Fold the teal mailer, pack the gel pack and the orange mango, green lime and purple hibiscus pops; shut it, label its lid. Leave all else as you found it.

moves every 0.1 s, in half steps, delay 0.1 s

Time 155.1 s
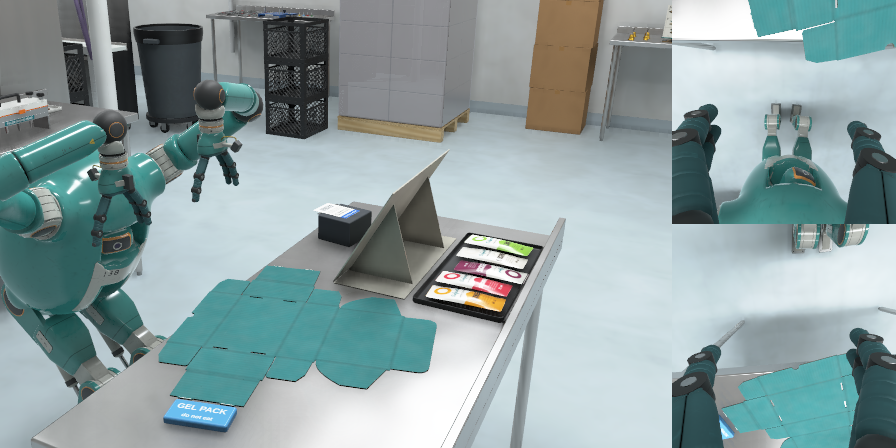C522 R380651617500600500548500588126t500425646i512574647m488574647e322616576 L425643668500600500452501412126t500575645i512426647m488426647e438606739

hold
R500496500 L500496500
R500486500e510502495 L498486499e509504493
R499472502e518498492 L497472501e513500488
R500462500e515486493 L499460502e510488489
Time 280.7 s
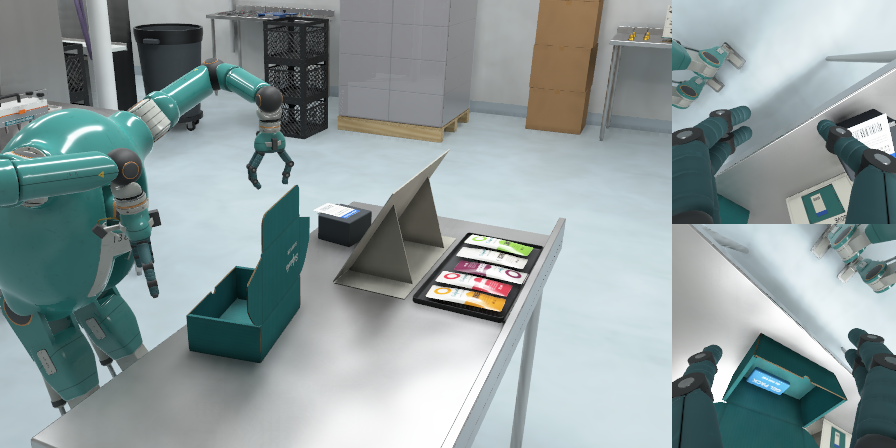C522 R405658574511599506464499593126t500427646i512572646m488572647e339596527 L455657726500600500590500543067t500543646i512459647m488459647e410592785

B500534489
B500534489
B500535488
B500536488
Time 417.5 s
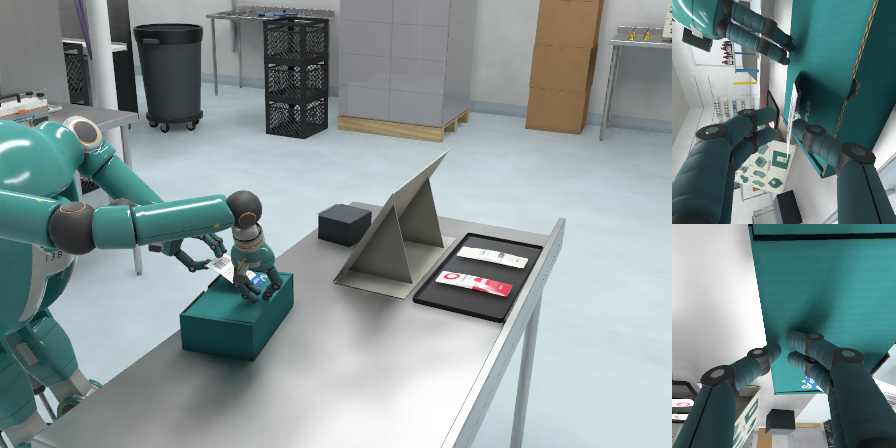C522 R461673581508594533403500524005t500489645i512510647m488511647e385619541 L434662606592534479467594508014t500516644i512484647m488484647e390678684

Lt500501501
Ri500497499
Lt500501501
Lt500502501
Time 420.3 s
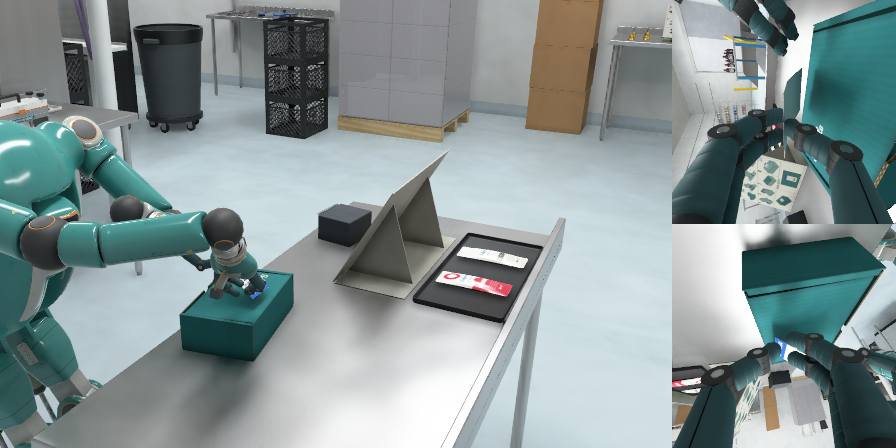C522 R454661565504580560405485527005t500489645i512510647m488511647e377620527 L441656590591534475467594509000t500507644i512493646m488495646e394671670

hold
hold
hold
hold
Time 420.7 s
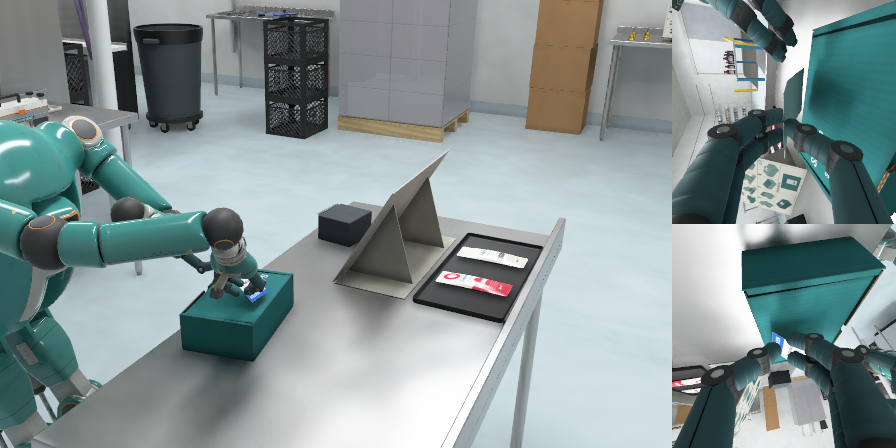C522 R454661565504580560405485527005t500489645i512510647m488511647e377620527 L441656589590534475467594510000t500507644i512493646m488495646e394671670

hold
L497500501
hold
L500500500
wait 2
L501500498504496499500
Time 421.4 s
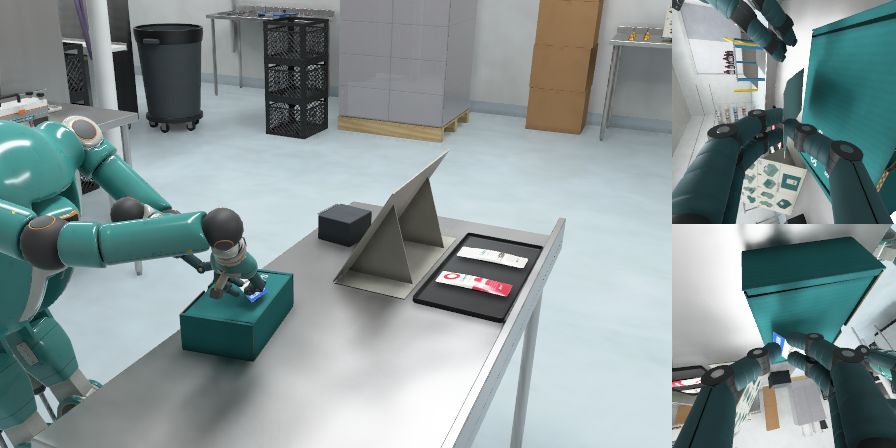C522 R454661565504580560405485527005t500489645i512510647m488511647e377620527 L441656589590534475467594510000t500507644i512493646m488495646e394671670

L502502494511488498500
L503508492516486497500
L500512494513490498500
R501508515497500501500 L496516501508492501500
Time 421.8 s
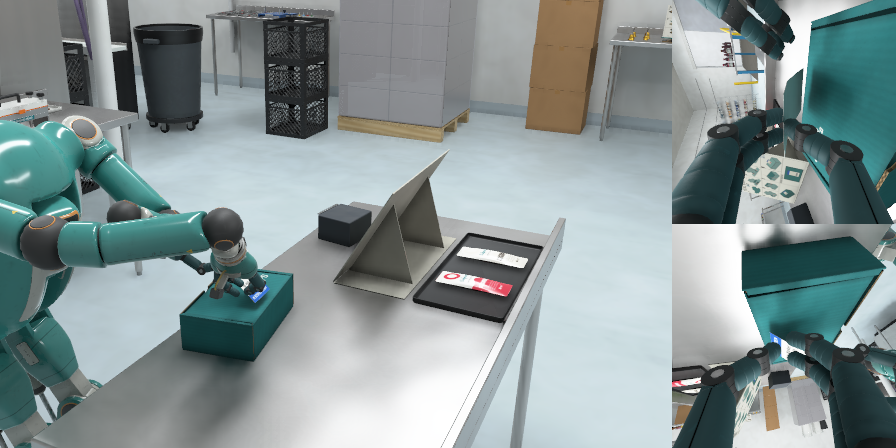C522 R454661565504580560405485527005t500489645i512510647m488511647e377620527 L441657588592534483468594514000t500507644i512493646m488495646e394669665

R507516539495500502500 L490520503
R510522555493500502500 L488522504504500508500
R511522557490498503500 L488520504505500517500
R509522557490498503500e519496535 L489518502506500524500e498496489
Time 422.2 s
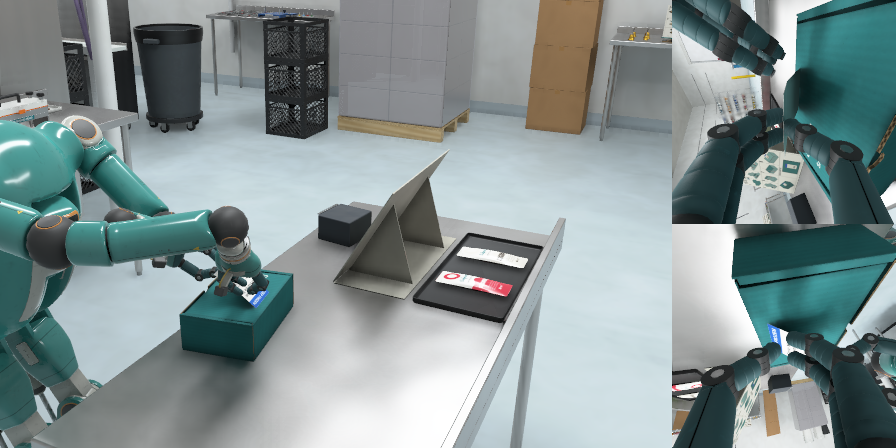C522 R455664570503581558405484527005t500489645i512510647m488511647e379621531 L440661589593536487466593517000t500507644i512493646m488495646e393670664

R510524555493500502500e517496534 L491520501508500531500e500490483
R508522543495500502500e513502528 L497518501509500533500
R505520527496500501500e510506521 L502516501509500533500
R504520512 L503512499506500525500
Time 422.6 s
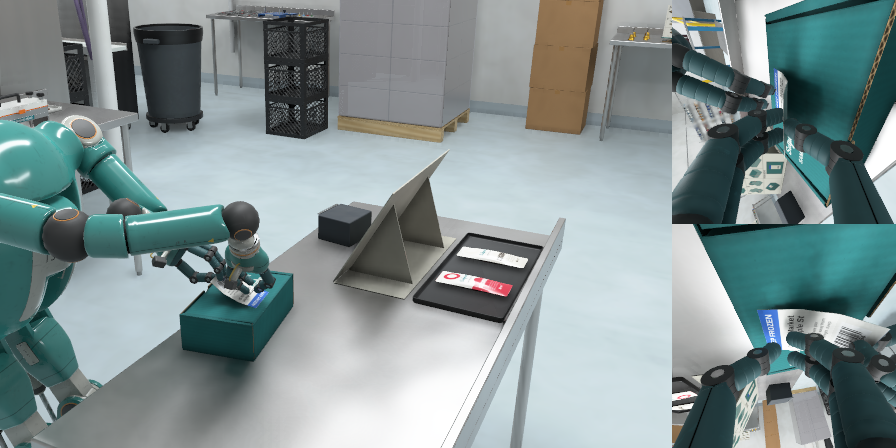C522 R457669583501585553405484527005t500489645i512510647m488511647e383621538 L438666589582556490447582522000t500507644i512493646m488495646e392669660

R501514504 L501502498502500511500
R500518500
R501516498
R501518498 L500500500
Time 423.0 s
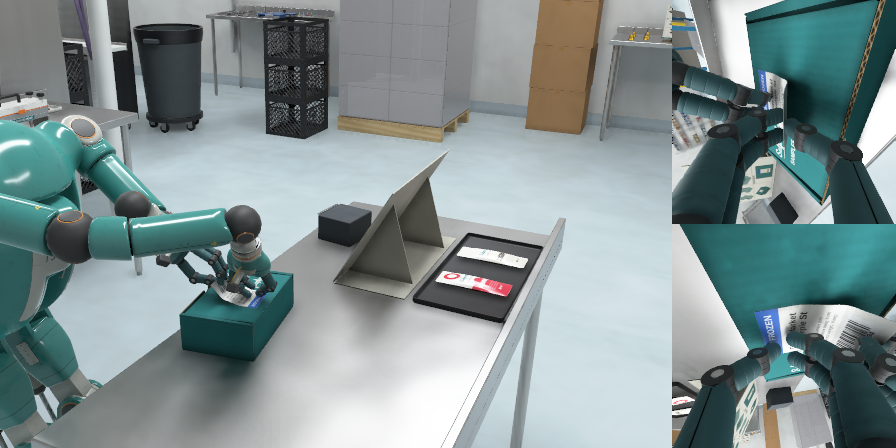C522 R458672584501585552405485527005t500489645i512511647m488511647e384623539 L438667589575565492438574525000t500507644i512493646m488495646e392667658

hold
hold
Lt500492496
Lt500496499i500503499m500503499
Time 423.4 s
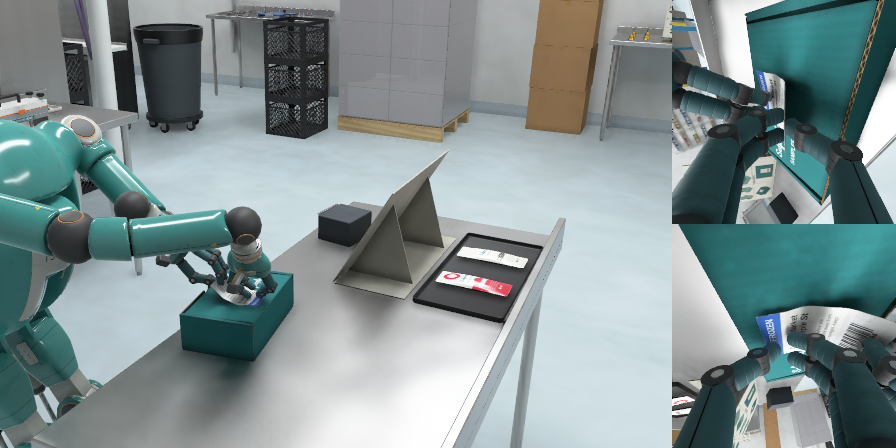C522 R458673585501585552405485528005t500489645i512511646m488511647e384623540 L438668589575565492438574525000t500507645i512493646m488495646e392667658

Ri500499501 Lt500501500i500499500m500499500
Lt500502500i500498500m500498500
Lt500503500i500497500m500497500
Lt500504500i500496500m500496500
